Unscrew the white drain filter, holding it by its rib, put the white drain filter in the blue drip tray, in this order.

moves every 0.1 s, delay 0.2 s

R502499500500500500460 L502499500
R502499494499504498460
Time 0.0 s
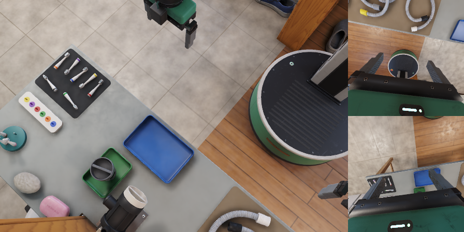C573 R496668353500600499576500435110e518652435 L582654246500600500424500564110e668633238

R503500485498510495460e497493488
R505501471496520490460e497487485
R507502458493532483460e495491477
R508502451491539478474e495501477
R508502452490542476500
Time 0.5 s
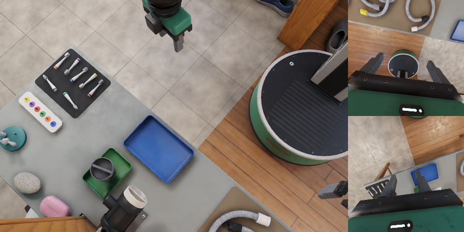C573 R497669343511599494559489420037e518649431 L582654246501600500424501564110e668633238

R508501456489543474500
R508500460489543473500
R506499464489542472500
R505499467488541470500
R503499470487540469500
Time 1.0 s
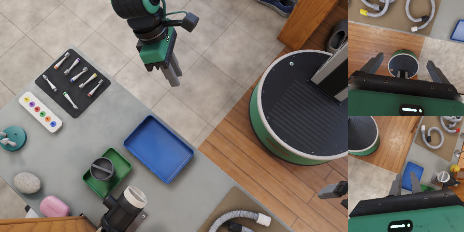C573 R501670319537582457474464410022e516653424 L582654246501600500424501564110e668633238

R500498472487539468500
R499497475486537467500
R497498477485536465500
R495498479483534465500
R494498481482532464500
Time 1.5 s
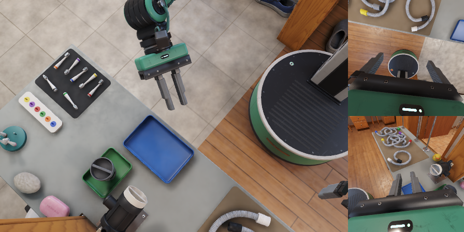C573 R501670303529545416408488462022e518661434 L582654246501600500424500564110e668633238

R492499484480530463500
R491500485478528462500
R491501487478524465500
R492502490479520469500
R492502492479517471500
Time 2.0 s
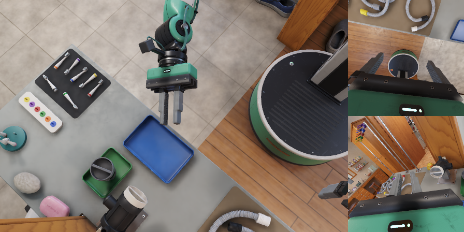C573 R496670294493503400414551508022e521668440 L582654246501600500424500564110e668633238

R491503492475516469500
R489505491471517465500e515569466
R488507492469516463500e522571458
R489506493466514464500e530573450
R488510494465512465500
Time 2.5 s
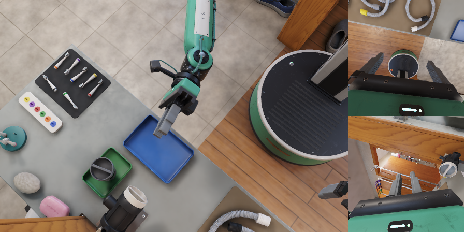C573 R490673289455476414463593494022e525695430 L582654246501600500424500564110e668633238

R489511493464511465500
R490512493463509465500e549553435
R492513492462507466500e550541435
R493514492461506467500e549530436
R494515491461505467500e547520438
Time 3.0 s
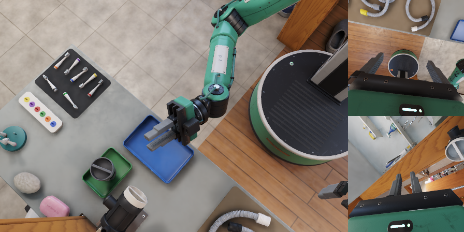C573 R483680285421473444519575437022e546730402 L582654246501600500424500564110e668633238

R495515491461503467500e543510443
R496516490460502467500e539503447 L501499501
R497516489461501467500e534498452
R498517487461499466500e530494457
R500516486462498466500e525492464
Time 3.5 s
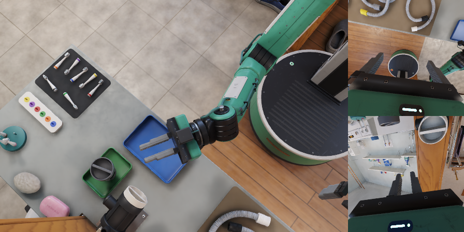C573 R480690280407496462538493408022e570739372 L582654246500600500424500564110e668633238

R502517486463496466500e515491474
R503517485464495465500e509491480
R503515485465493465500
R505513485469492467500
R506510487474491471500
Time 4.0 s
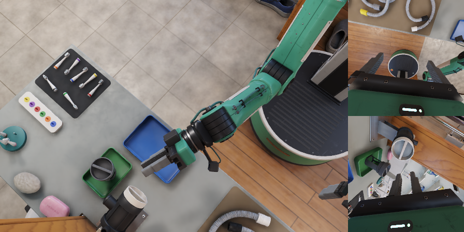C573 R481700271419526448511419442022e582736355 L582654246500600500424500564110e668633238

R505506490482493479500
R503503495489495487500
R502500498495498494500
hold
hold
